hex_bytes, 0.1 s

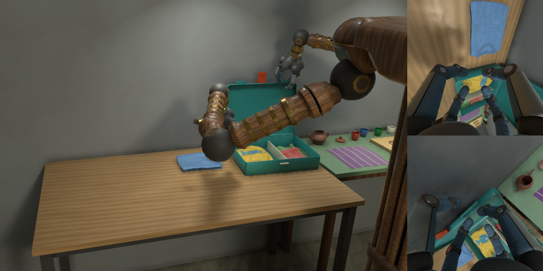R 450 493 2088, -11 87 47, 20 48 -85, 83, tips 0 -55 179, 20 0 179, 0 48 179, -20 0 179. L 103 672 1693, 10 88 47, -86 -15 48, 50, tips 0 35 179, 35 0 178, 0 -35 179, -34 0 178. Base. Camera 872, 1 37 93, 100 -3 0

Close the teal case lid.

80581681380080080092E800800800800800800800800800800800800800800800800800800BDE800800800800800800800800800800800800800800800
